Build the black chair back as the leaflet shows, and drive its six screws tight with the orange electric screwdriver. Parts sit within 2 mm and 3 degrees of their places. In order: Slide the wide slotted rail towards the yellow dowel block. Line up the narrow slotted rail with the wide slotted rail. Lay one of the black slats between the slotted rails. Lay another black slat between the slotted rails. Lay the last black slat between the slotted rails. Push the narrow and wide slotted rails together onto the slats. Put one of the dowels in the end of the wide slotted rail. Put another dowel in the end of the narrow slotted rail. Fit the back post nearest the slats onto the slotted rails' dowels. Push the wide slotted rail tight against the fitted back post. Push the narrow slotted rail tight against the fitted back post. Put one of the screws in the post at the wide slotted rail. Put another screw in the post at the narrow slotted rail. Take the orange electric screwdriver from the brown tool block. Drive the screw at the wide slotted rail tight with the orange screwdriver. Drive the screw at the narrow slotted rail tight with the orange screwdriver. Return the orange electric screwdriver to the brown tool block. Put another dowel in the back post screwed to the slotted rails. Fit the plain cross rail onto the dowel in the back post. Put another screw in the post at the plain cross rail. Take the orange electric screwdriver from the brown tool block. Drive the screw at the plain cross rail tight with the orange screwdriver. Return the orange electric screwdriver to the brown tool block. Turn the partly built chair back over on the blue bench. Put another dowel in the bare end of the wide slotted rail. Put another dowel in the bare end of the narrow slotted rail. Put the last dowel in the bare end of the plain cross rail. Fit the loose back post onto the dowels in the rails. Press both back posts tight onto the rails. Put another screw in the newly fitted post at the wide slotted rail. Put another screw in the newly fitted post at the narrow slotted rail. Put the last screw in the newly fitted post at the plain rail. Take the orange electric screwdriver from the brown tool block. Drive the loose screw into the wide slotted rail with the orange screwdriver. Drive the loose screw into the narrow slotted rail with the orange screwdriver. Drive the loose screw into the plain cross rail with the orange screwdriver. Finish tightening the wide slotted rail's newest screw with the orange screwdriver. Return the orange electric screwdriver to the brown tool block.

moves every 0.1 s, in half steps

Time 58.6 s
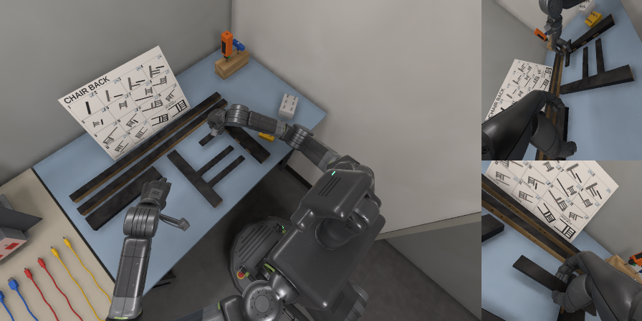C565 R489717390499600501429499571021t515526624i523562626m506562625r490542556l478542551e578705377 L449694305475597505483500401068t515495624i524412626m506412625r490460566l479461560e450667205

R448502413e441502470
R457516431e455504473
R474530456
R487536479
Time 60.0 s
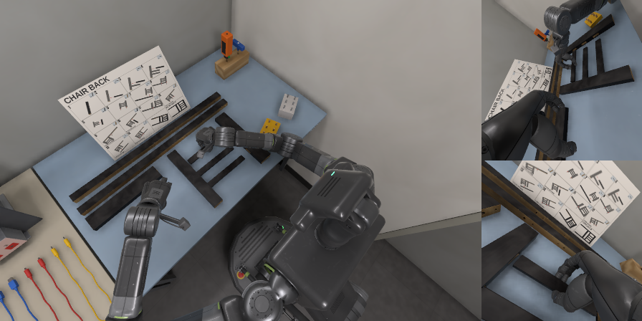C565 R479726375499600501429499571021t515526624i523562626m506562625r490542556l478542551e570708370 L449694306475597505483500401068t515495624i524412626m506412625r490460566l479461560e450667205

R503496501
hold
hold
R500496496500504500500
R499496492503508501500
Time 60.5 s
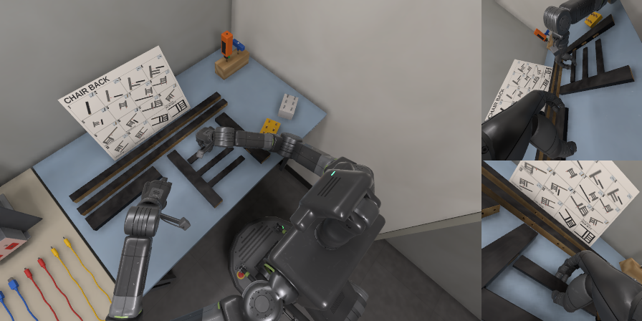C565 R479726375499600501430499571021t515526624i523562626m506562625r490542556l478542551e569708370 L449694306475597505483500401068t515495624i524412626m506412625r490460566l479461560e450667206

hold
hold
hold
R501498497498500501500
R498500494
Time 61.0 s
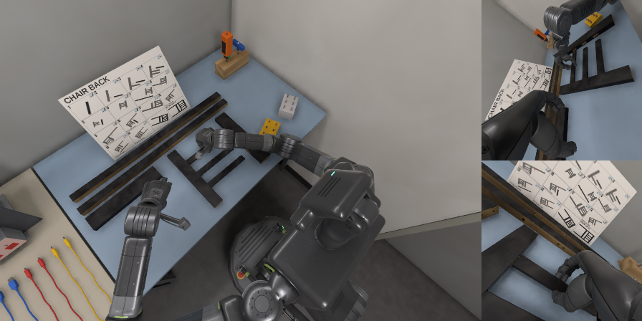C565 R479725374499600501432498573021t515526624i523562626m506562625r490542556l478542551e568709369 L449694306475597505483500401068t515495624i524412626m506412625r490460566l479461560e450667206

R497500493
R498502494500498500500
R500502496
R501504497
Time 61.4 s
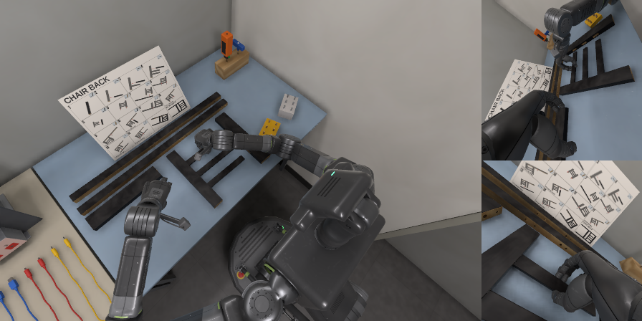C565 R478726373499600501431498572021t515526624i523562626m506562625r490542556l478542551e568709369 L449694306475597505483500401068t515495624i524412626m506412625r490460566l479461560e450667206

R499502498
R499502496
R499498496
R498496494
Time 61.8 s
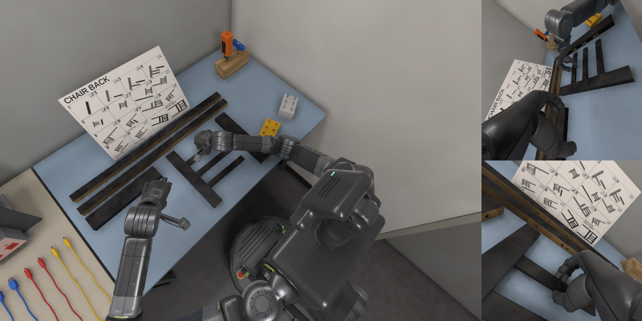C565 R477727372499600501431498572021t515526624i523561626m506562625r490542556l478542551e567709368 L449694306475597505483500401068t515495624i524412626m506412625r490460566l479461560e450667206

R495496493
R493498492
R495498493
hold
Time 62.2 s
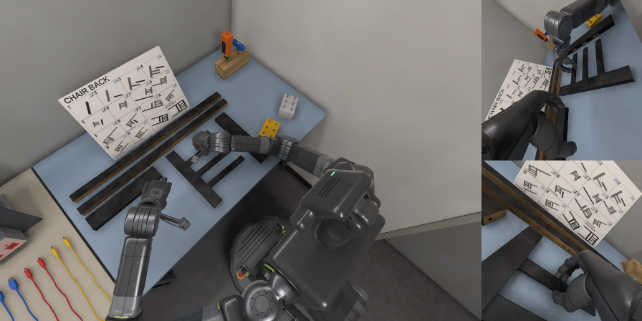C565 R476727371499600501431498572021t515526624i523561626m506562625r490542556l478542551e566709367 L449694306475597505483500401068t515495624i524412626m506412625r490460566l479461560e450667206

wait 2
Rt501507499i500496499m500498499
Rt499500500i500499500m500499500
Rt500499500i500501500m500501500
Rt500499500i500502500m500502500
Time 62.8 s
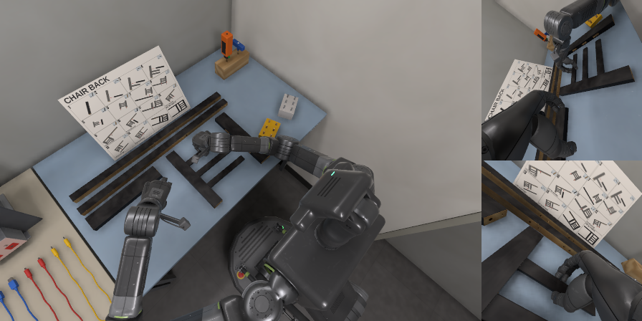C565 R476727371499600501431498572023t515524625i524562626m506563625r490542556l478542551e566709367 L449694306475597505483500401068t515495624i524412626m506412625r490460566l479461560e450667206

Rt500499500i500503500m500503500
Rt500498500i500503500m500503500
Rt500493500i500511500m500509500r500500503l500498503
Ri500511500m500510500r500499504
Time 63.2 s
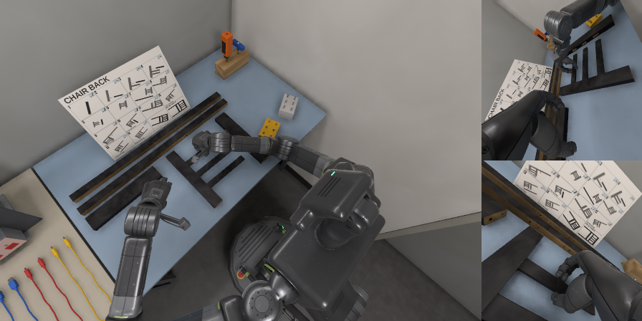C565 R476727371499600501431498572028t515522625i524565626m506566625r490542556l478542551e566709367 L449694306475597505483500401068t515495624i524412626m506412625r490460566l479461560e450667206

Rt500497500r500497505l501498506
Rr500499506l500500504
Rl501500502
Rr500501503l500500502
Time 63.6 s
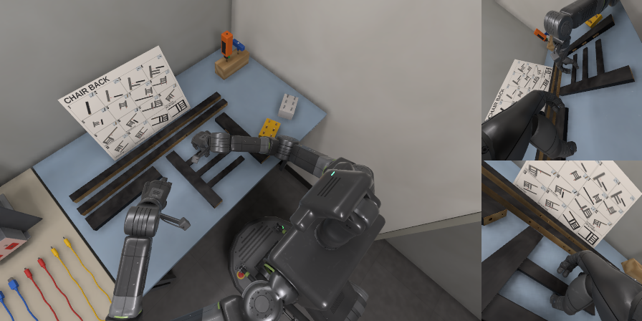C565 R476727371499600501431498572042t515518625i524576626m506575625r490540563l478540556e566709367 L449694306475597505483500401068t515495624i524412626m506412625r490460566l479461560e450667206

Rr500500502
hold
Rr500500501l500500502
Rr500500501
Rl501500501
R504482500l501499501 L509502507499504498500t500499500
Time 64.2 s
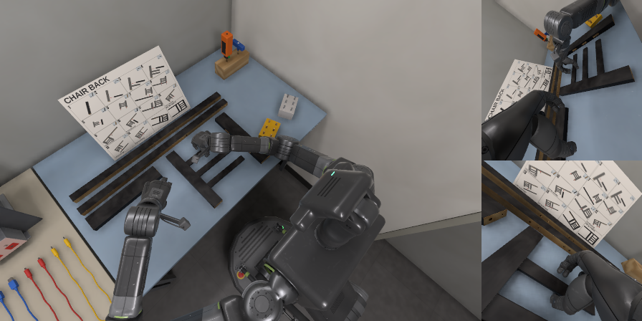C565 R476727371499600501431498572042t515518625i524576626m506575625r490540566l478540559e566709367 L449694306475597505483500401068t515495624i524412626m506412625r490460566l479461560e450667206

R505458502500498500500e495476515 L521512520496512495500t500494500i500502500m500503500r500500499l500500499
R515444505501488502500t500495500i500504500m500505500e505468528 L532522532495520493500t500498500i500501500m500502500r500501500
R532450509500474500500t500490500i500510500m500510500e527476536 L543528543494528490500t500497500r500501500e487510548
R544466513500466500500t500485500i500515500m500515500 L548532550495532487500t500493500i500504500m500504499r500500499l500500499e487512559
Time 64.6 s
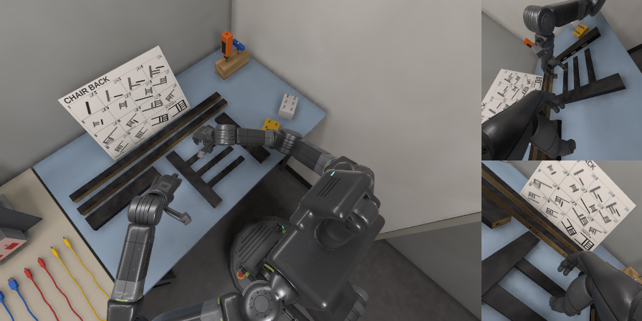C565 R480717372499600501423498563055t515512625i524582626m506582626r490540566l479539560e568704372 L456700313483598504467498406063t515491624i524413626m506414625r490460566l479461559e448669213

R545480515500462500500t500485500i500515500m500514500 L549534552495534487500t499500500i500502500m500501500r500499500l500500501
R544492513500462500500 L550536549493534488500t500502500l500500501
R543496511500462500500i500504499 L550534549493532488500t500504500r500500501
R546496512500462500500 L550534549495532487500m500499500
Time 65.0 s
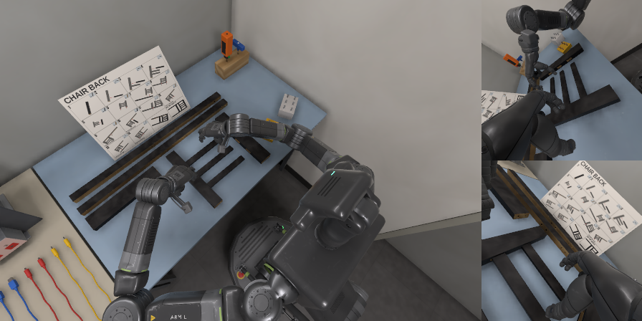C565 R489716374498600502408498540079t515499625i524594626m506594626r490540566l479539560e579704378 L467708324493600502445498417061t515491625i524415626m506415625r490460566l479461560e446673227

R546496514499460498500 L548534550495532487500
R546496512499462498500 L541530544496528489500
R544496513498462501500 L532522531497520493500
R544496513498462501500 L519512516499512496500
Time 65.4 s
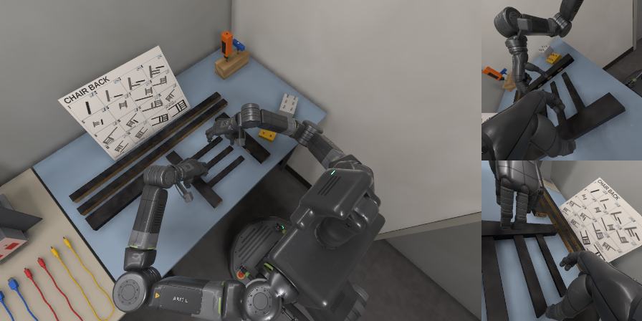C565 R498715377499600501401499512080t515499625i524594625m506594626r490540566l479539560e590703382 L475714332500600500431500428062t515491625i524415626m506415625r490460566l479461560e447678240

R544496513500462500500
R543496511500462500500 L503498501
R543496511500462500500 L502498499500500500500
R544496513499462498500
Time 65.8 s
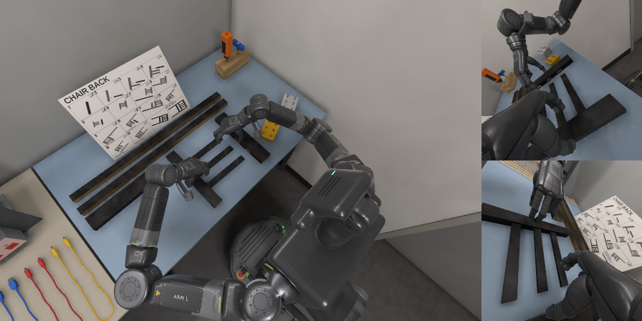C565 R507715380499600500401499484080t515499625i524594625m506594626r490540566l479539560e599702384 L475714332500600499430500429062t515491625i524415626m506415625r490460566l479461560e447679242

R544496513499462498500
R543496511500462500500
R543498511500462500500
R543498511500462500500
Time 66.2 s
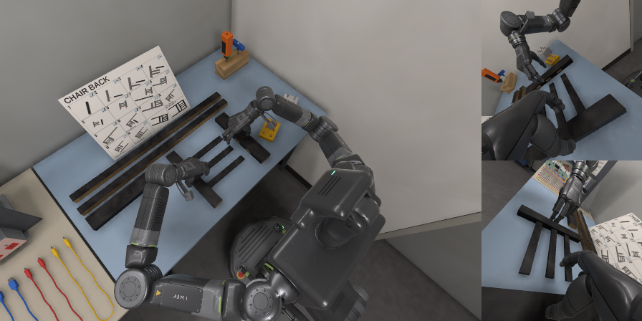C565 R516715382499600500410499457080t515499625i524594625m506594626r490540566l479539560e605700385 L475714332500600499430500429062t515491625i524415626m506415625r490460566l479461560e447679242

R544496513501462497500
R543496511502462499500 L499498498
R539496510500466500500
R531496507499472498500
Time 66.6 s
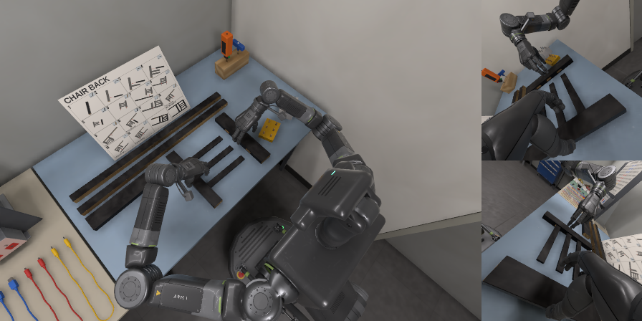C565 R524714385499600500424499435080t515499625i524594625m506594626r490540566l479539560e608698386 L475714332500600499430500429062t515491625i524415626m506415625r490460566l479461560e447679242

R521496505499480498500
R512498502500490500500
R506498500
hold
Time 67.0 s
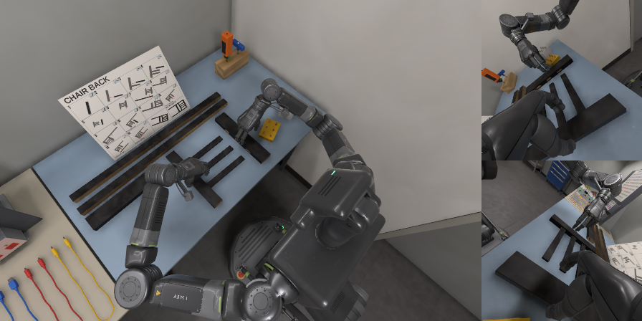C565 R527714385499600500428499430080t515499625i524594625m506594626r490540566l479539560e609698386 L475714332500600499430500429062t515491625i524415626m506415625r490460566l479461560e447679242

hold
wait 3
R499498496 L500498496
hold
hold
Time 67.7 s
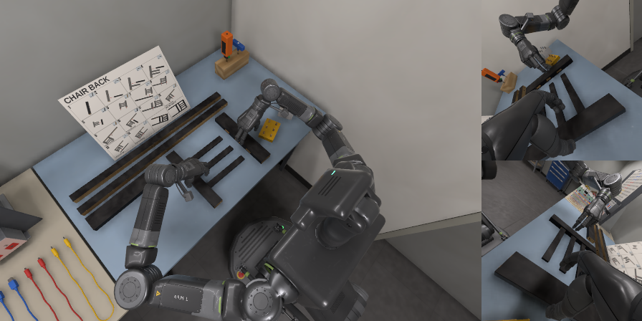C565 R526714385499600500428499431080t515499625i524594625m506594626r490540566l479539560e609698386 L475714332500600499430500429062t515491625i524415626m506415625r490460566l479461560e447679241

hold
R501520497 L499520498
R499540498 L501540497e503512497
R499552498 L501552497
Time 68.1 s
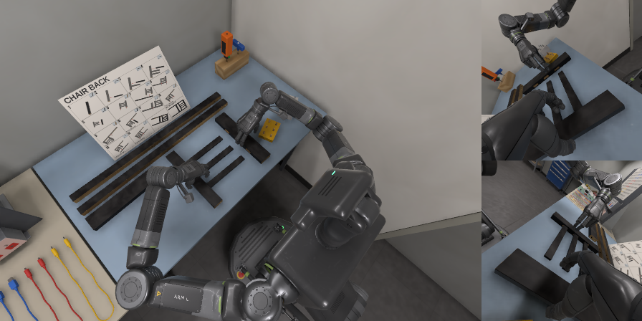C565 R526720385499600500428499431080t515499625i524594625m506594626r490540566l479539560e610700385 L475719332500600499430500429062t515491625i524415626m506415625r490460566l479461560e448680241

R499550498502500499500 L502550499
R501542497 L501542497
R501528497 L501526497
R502512499 L499510498
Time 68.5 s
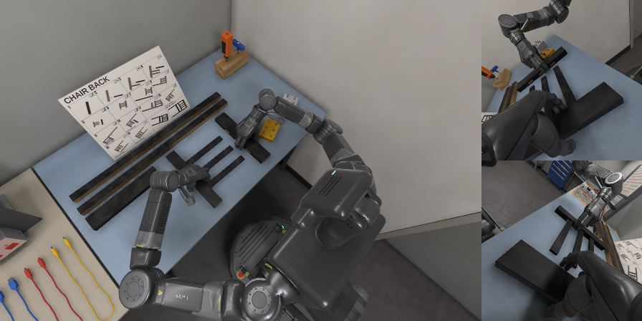C565 R526728385500600500428500430080t515499625i524594625m506594626r490540566l479539560e611703384 L475727332501600499430500429062t515491625i524415626m506415625r490460566l479461560e449684240

R502502499500500500500
hold
Rt500501500i500496501m500498500 L502498499t500498500i500502500m500503500
Rt500503500i500494501m500495500 Lt500495500i500504500m500505500
Ri500494500 Li500504500m500505500
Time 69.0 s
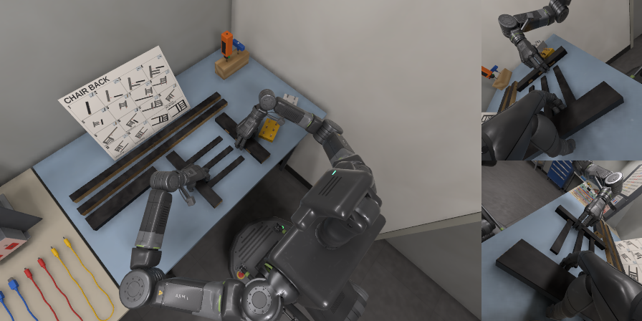C565 R526728385500600500428500430076t515500625i524591626m506592626r490540566l479539560e611703383 L475728332500600499430500429058t515490625i524417626m506417625r490460566l479461560e449684240

Rt500503500m500495500 Lt500496500i500505500m500505500
Rt500503500i500497500m500495500 Lt500496500i500505500m500505500
Ri500495500m500495500 Lt500496500i500505500m500505500
Rt500503500m500495500 Lt500496500i500505500m500505500
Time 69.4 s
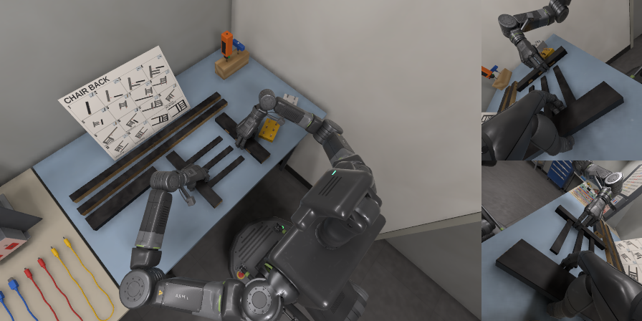C565 R526728385500600500428500430067t515504625i524586626m506585626r490540566l479539560e611703383 L475728332500600499430500429047t515485625i524423626m506423625r490460566l479461560e449684240

Ri500496500m500495500 Lt500496500i500506500m500505500
Rt500503500i500495500m500495500 Lt500496500i500506500m500505500
Ri500495500m500495500 Lt500495499i500503499m500502499
Rt500503500i500495500m500500499 Lt501483496i499507498m500507497r500500498l500500498
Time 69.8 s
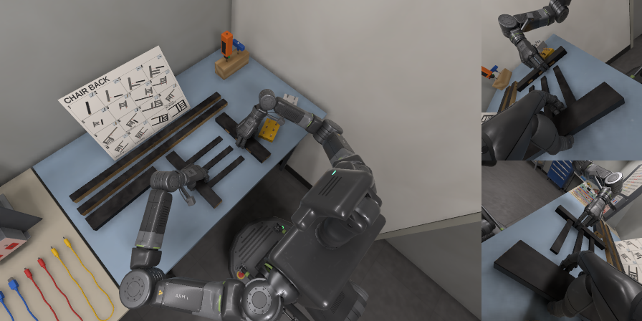C565 R526728385500600500428500430059t515506625i524581626m506581626r490540566l479539560e611703383 L475728332500600499430500429042t515484625i524427626m506427626r490460566l479461560e449684240

Rt500499500i500498500 Lt502471493i498513497m500512496r500500497l501500497
Rt501510500i499495500m500494499r500500499l500500499 Lt503468491i498515496m499514495
Rt501523498i499489499m500487498r500500497l500500497 Li498517496m499516495r500500497l501499497
Rt502533495i498484497m499483496l501500497 Lt503469491r500500497
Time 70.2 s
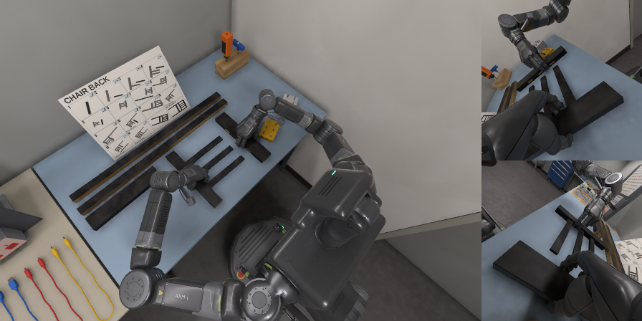C565 R526728385500600500428500430055t515508625i524578626m506579625r490540565l479539559e611703383 L475728332500600499430500429039t515481624i523427625m506427625r490460563l479461557e449684240

Rm499485496r500500497 Ll500500498
Rt502533494i499483497m499483496r500500497l501501497 Lr500500497l500500498
hold
Rr500500497 Lr500499497l500499498
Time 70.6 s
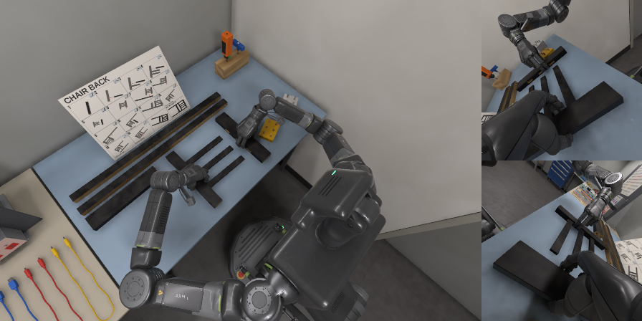C565 R526728385500600500428500430054t515509625i524577626m506578625r490540561l479540555e611703383 L475728332500600499430500429039t515481624i523427625m506427625r490460559l479460554e449684240

R499498496r500500497l500500498
R488498481500498500500
R476496467500496500500r500501497l500500498 Lr499499498l500499498
R471496460500496500500
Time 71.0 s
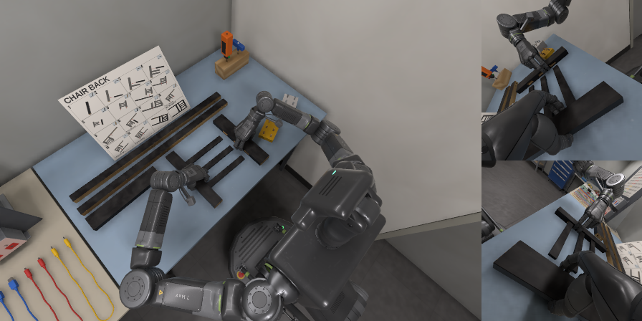C565 R523728381500600500429500429054t515509625i524577626m506577625r491541558l479540553e609704383 L475728332500600499430500429039t515481624i523427625m506427625r490459557l478459552e449684240

R473498464
R480498471500498500500r499501499l500501499 Lr500498499
R486496482
R494498490
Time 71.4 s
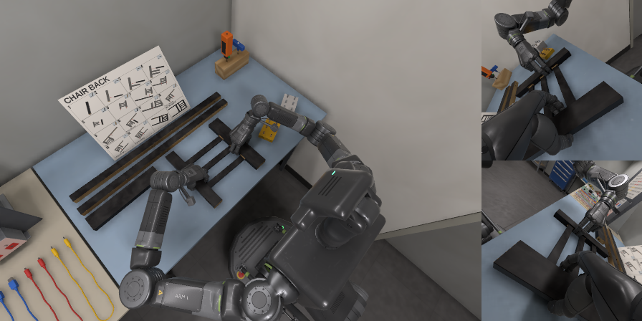C565 R519728376500600500430500429054t515508625i524577626m506577625r490542557l479541552e605705382 L475728332500600499430500429039t515481624i523428625m506427625r490457556l478459551e449684240

Rr500501499l500501499
hold
hold
R506498504
R513498510
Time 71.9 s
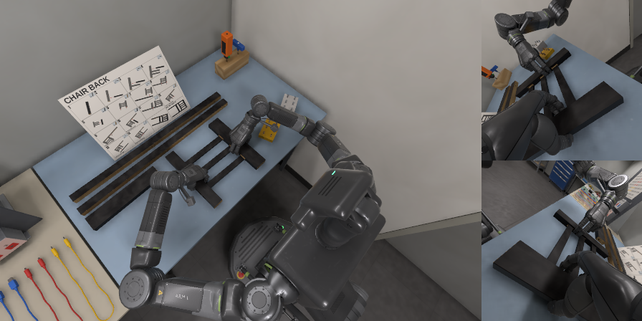C565 R519728377500600500430500428054t515508625i524576626m506577625r490542556l478542551e605705382 L475728332500600499430500429039t515481624i523427625m506427625r490457556l478459551e449684240

R516498513 Lt502468490i499516496
R516498513
L501496497502500499500
L499496496505500496500
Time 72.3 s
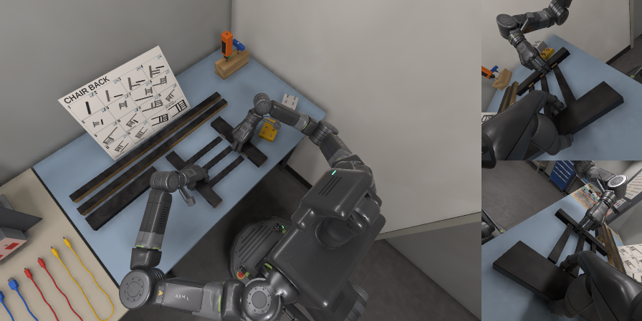C565 R521728379500600500430500428054t515508625i524576626m506577625r490542556l478542551e607704383 L475728332501600500430501429039t515481624i524427625m506427625r490457556l478459551e449684240

L499496496507500495500
L499496496506500493500
L499496498506500493500
L499496498507500495500
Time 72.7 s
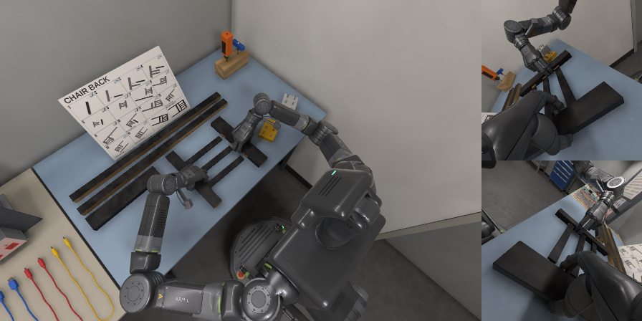C565 R521728379500600500430500428054t515508625i524576626m506577625r490542556l478542551e607704383 L475727332506600504430507429039t515481624i524427625m506427625r490457556l478459551e449686238

L499496498507500495500
L499496496505500496500
hold
R502498499
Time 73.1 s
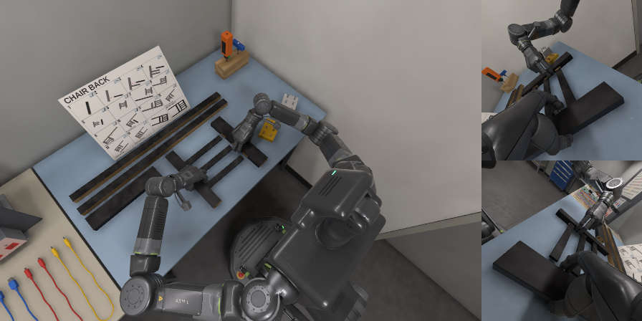C565 R522728379500600500430500428054t515508625i524576626m506577625r490542556l478542551e607704383 L474727332507599507430510429039t515481624i524427625m506427625r490457556l478459551e449687236

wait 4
Rt501534494m500485495r500501500 L504496499
hold
hold
hold
R500498496498502501500
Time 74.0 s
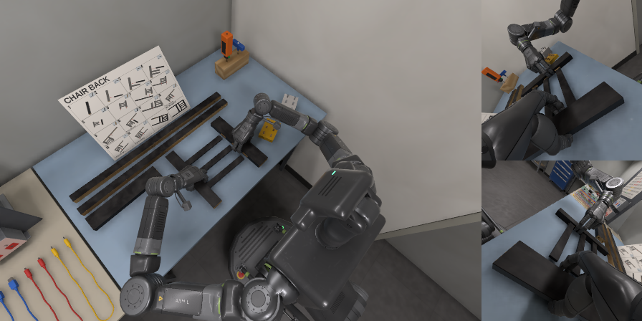C565 R522728379500600500430500429054t515508625i524576626m506577625r490543556l478542551e607704383 L475727332507599507430510429039t515481624i524427625m506427625r490457556l478459551e449687236

R500496494499504503500
R498496494499504503500
L502496499502500499500
hold
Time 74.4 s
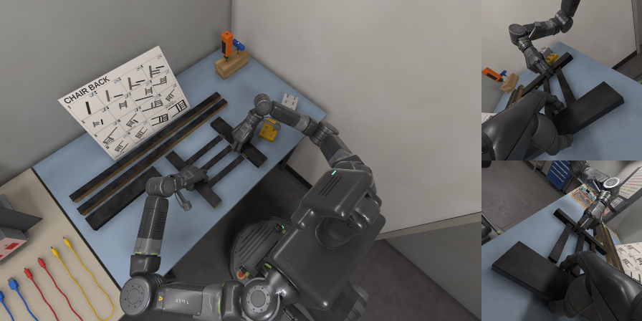C565 R521728378499600499428499430054t514508625i524576626m506577625r490543556l478542551e607705382 L475727332507599507430510429039t515481624i524427625m506427625r490457556l478459551e449687236

hold
hold
R502496499498500501500
R502496499499502503500
R502498499499502503500
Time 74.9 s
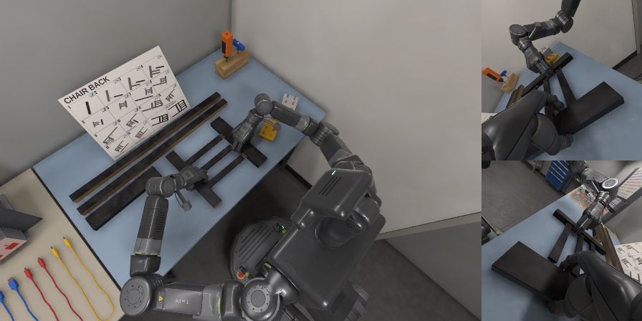C565 R521728378498600498428498431054t514508625i524576626m506577625r490543556l478542551e608705382 L475727332508599507430511429039t515481624i524427625m506427625r490457556l478459551e449687236

R502498499t504534494
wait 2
R501496497
R497496493
R494498490
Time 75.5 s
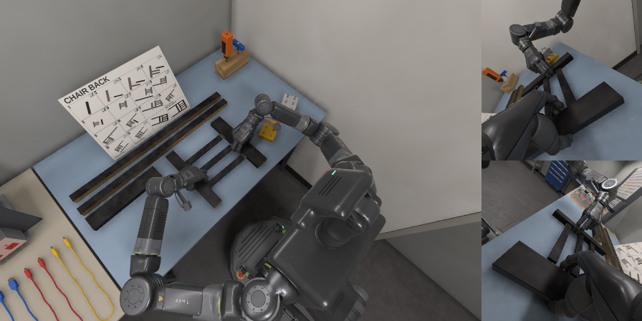C565 R521728378498600498428497431054t515508625i524576626m506577625r490543556l478542551e608705382 L475727332508599507430510429039t515481624i524427625m506427625r490457556l478459551e449687236

R491498488
R492496490
R494496490
R494496490 Lt504468491
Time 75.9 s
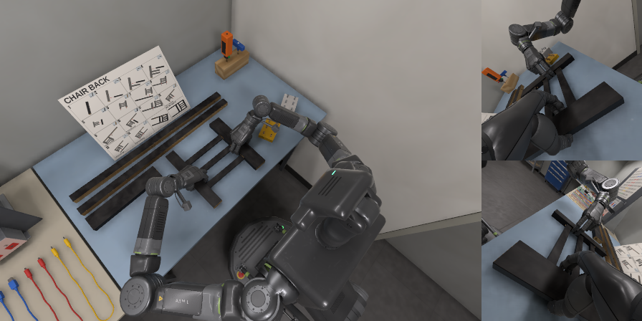C565 R519728376498600498428497431054t515508625i524577626m506577625r490543556l478542551e606706382 L475727332508599507430510429039t515481624i524427625m506427625r490457556l478459551e449687236

R494498490
R492498490
R492496490
R494496490
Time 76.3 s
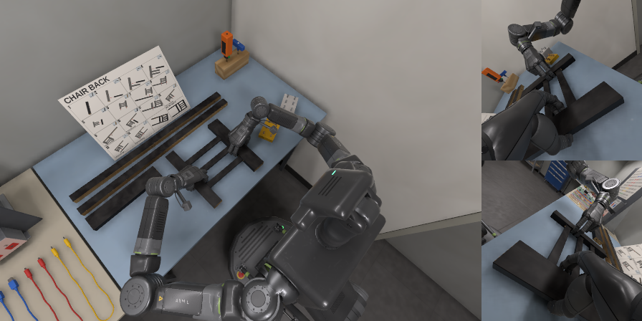C565 R517728374498600498428497431054t515508625i524577626m506577625r490543556l478542551e605706382 L475727332508599507430510429039t515481624i524427625m506427625r490457556l478459551e449687236

R497498493
hold
hold
hold
R507496508499500498500 L504498500495500504500
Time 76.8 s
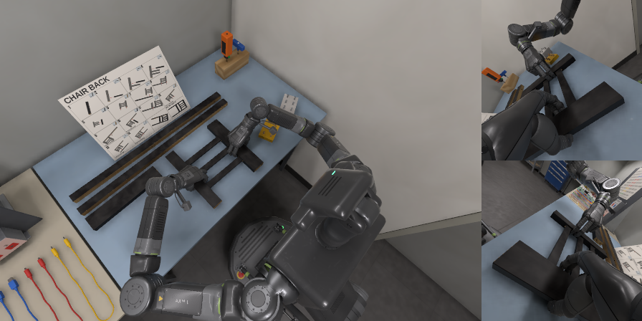C565 R517728374498600498428497431054t515508625i524576626m506577625r490543556l478542551e604706382 L475727332507599507430510429039t515481624i524428625m506427625r490457556l478459551e449687236

R516496517501498497500 L509498505490500508500
R521498526 L518498519492500507500
R524498527502500499500 L529498529495498504500
R526498528 L535496534e503496540
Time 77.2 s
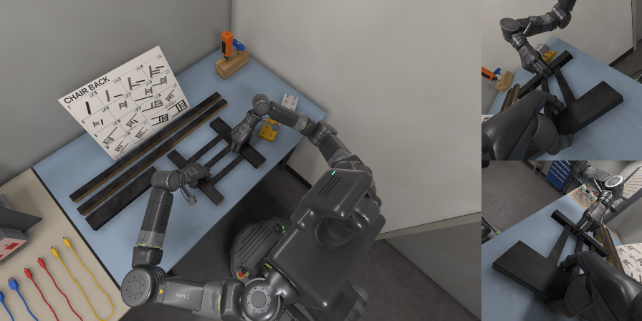C565 R520728378499600499428499430054t515508625i524577626m506577625r490543556l478542551e606705382 L478728335503600502430503429039t516481624i524427625m506428625r490457556l478459551e449686242

R528496528 L536496535e503496540
R524496523 L532496531e505498535
R521496520 L527496524
R513496510
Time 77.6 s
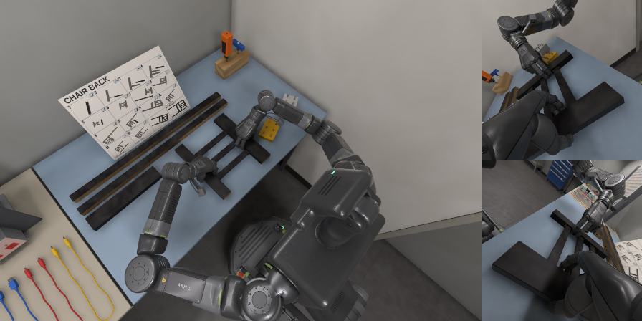C565 R526728384500600499428499430054t515508625i524576626m506577625r490543556l478542551e611704383 L484727341503600501430503428039t515481624i524428625m506428625r490457556l478459551e450685249

L506496504
hold
hold
Rt502526497i498488498m500488497 L501498497t502475494i499512498m500511497
